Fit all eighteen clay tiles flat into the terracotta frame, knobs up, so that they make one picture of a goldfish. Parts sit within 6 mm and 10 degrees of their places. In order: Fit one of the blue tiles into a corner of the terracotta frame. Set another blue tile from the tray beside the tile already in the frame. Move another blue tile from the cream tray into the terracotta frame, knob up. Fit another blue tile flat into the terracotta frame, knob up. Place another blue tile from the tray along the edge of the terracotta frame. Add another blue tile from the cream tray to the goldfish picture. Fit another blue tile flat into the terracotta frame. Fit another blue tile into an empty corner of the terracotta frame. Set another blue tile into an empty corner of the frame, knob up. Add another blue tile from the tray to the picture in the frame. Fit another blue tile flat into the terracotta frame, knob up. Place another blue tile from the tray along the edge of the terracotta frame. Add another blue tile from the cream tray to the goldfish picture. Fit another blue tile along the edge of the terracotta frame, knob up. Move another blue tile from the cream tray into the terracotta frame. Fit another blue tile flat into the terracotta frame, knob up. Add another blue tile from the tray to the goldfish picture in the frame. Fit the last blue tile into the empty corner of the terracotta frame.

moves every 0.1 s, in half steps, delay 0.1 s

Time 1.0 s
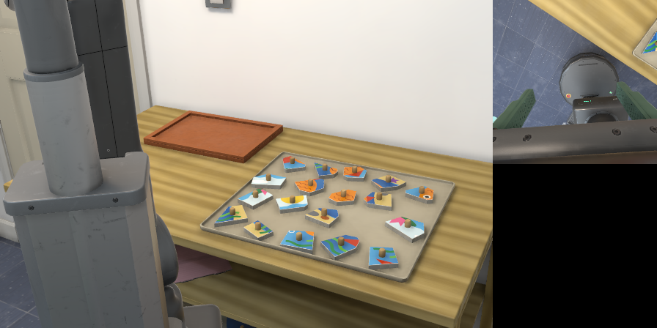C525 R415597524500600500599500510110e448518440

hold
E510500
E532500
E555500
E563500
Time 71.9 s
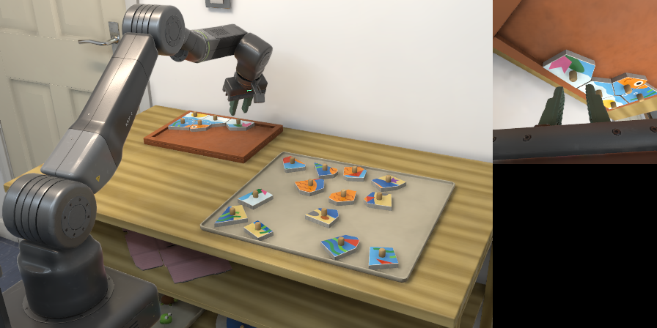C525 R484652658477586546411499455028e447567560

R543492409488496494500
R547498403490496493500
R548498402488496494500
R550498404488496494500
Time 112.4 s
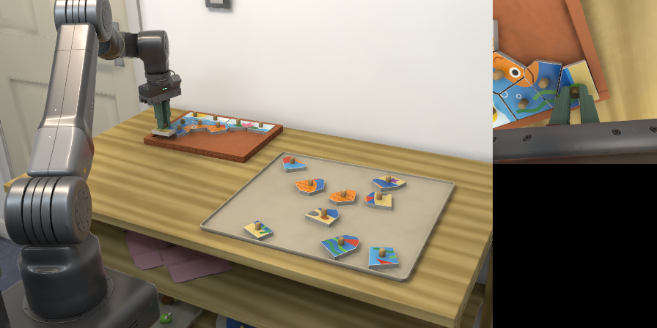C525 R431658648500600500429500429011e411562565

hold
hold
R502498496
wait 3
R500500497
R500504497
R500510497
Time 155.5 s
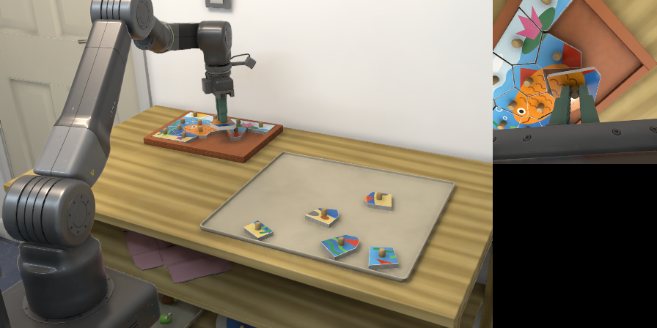C525 R473652637500600500528500404011e432560560

R493522508500510500500
R498510501500504500500
R499502498
hold
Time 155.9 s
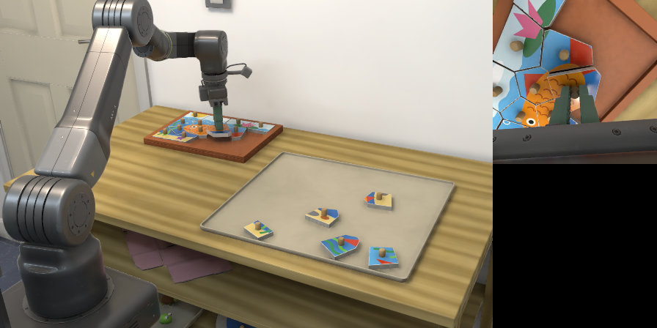C525 R470658641500600500518500402011e431564563

hold
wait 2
R502498496
R505498496
hold
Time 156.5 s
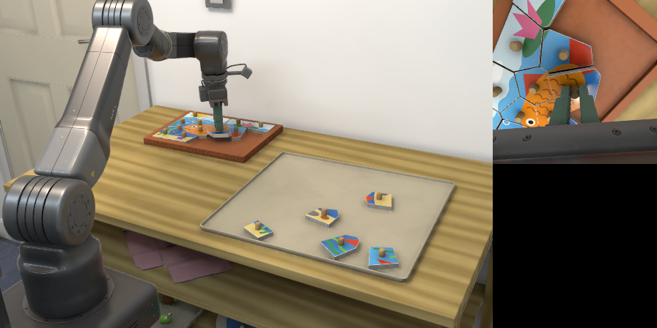C525 R471658640500600501518501402011e431564563

R500498497
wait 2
R499500498
R498504497
R499510496
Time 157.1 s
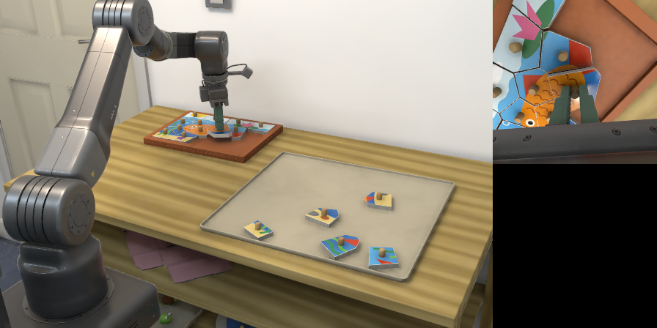C525 R471658640500600501518501402011e431564563

R500514497
R500514500
R500512500
hold
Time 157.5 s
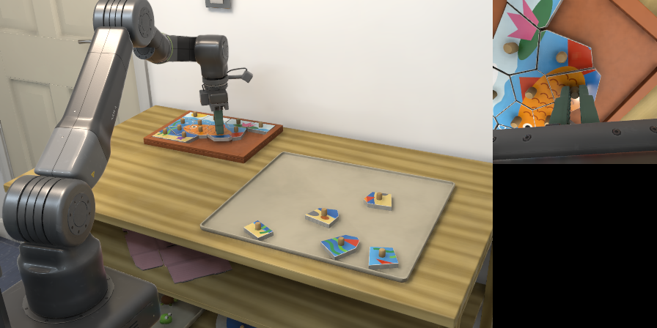C525 R471661640500600501518501402011e432565564

hold
R499498498
hold
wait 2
R500498497500502500517
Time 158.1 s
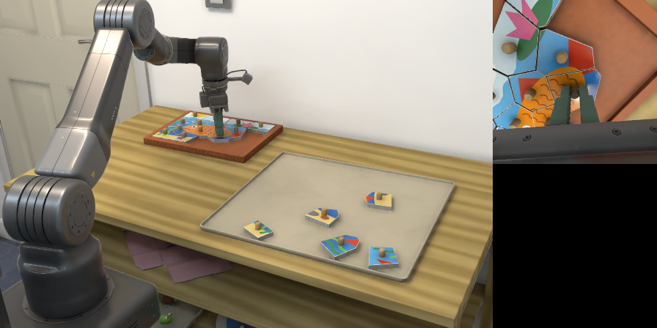C525 R471662640500600501518501402011e431565564

hold
R502498499500500500500
hold
hold
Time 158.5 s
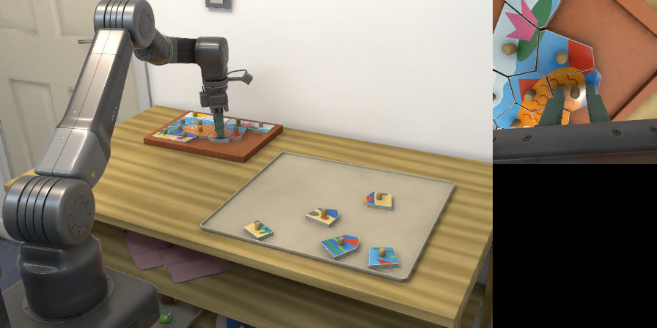C525 R471662640500600501517500402028e432565564

hold
R498488497
R498472497
R504456489500496500500
R513446477500490500500
